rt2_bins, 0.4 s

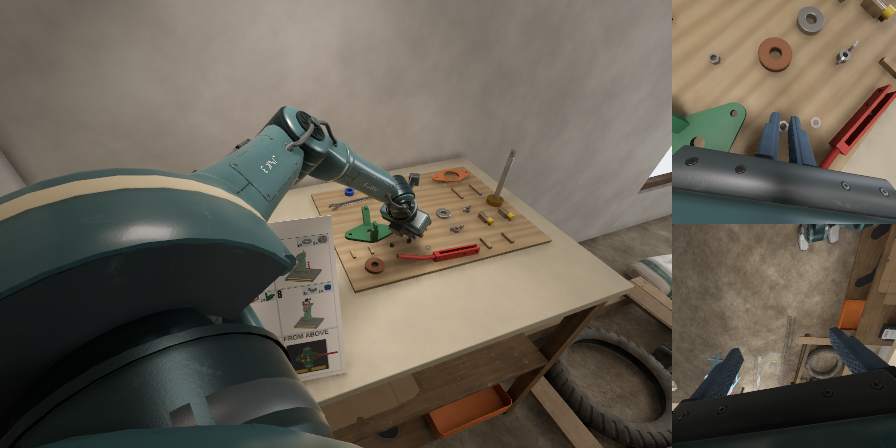R 357 -382 429, 0 0 -100, 0 100 0, 110. L 614 477 45, 50 11 -86, 22 -97 0, 12. Base. Head 54 40. Camera 79 69 616, 45 62 -64, 81 -58 0

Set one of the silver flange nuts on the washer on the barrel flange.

0 128 128 128 128 128 128 0 90 157 182 129 128 73 237 128 128 128 128 128
